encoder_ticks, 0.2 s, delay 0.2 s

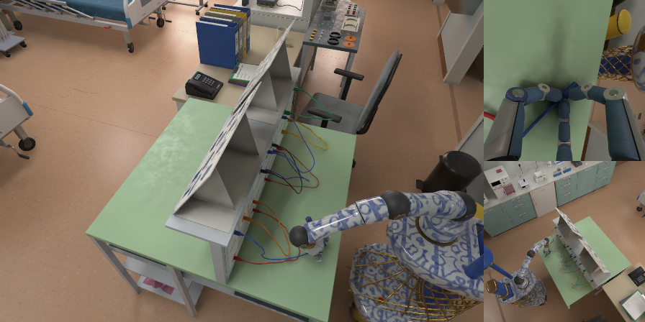R joints -36 63 -5 57 -4 92 -136, 486 233 8, -36 -41 -84, -93 26 27, 12, tips 0 -13 133, 14 8 133, -12 7 133. Torso joints 467. Base. Camera 578 868 1185, 25 -61 -75, -93 -37 0
1644,2767,1986,2691,2000,3097,503,12,0,-13,133,14,8,133,-12,7,133,467,0,0,2048

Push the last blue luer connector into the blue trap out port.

1643,2767,1986,2696,2000,3093,504,6,0,-9,131,11,6,131,-7,4,131,467,0,0,2048
